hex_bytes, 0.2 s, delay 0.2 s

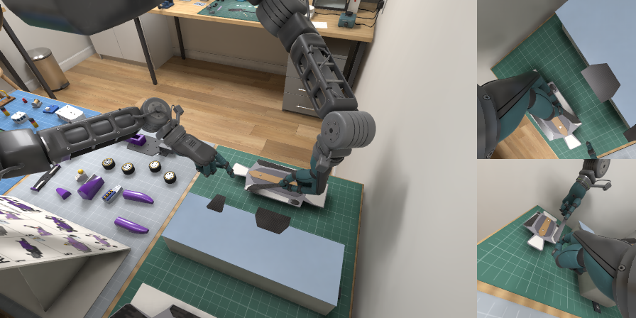R -91 569 463, 17 98 -9, 87 -19 -45, 0, tips 33 78 95, 29 110 121, 6 40 64, -10 38 58. L 108 527 389, -74 60 30, -57 -80 21, 0, tips 16 -39 124, 17 -50 125, 6 -45 62, -10 -43 55. Base. Camera 1470, -2 74 67, 100 2 0

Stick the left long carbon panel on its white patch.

800800800800800800FFF80080080080080080080080080080080080080A79782C8717FD7FCFFF800800800800800800800800800800800800800800800
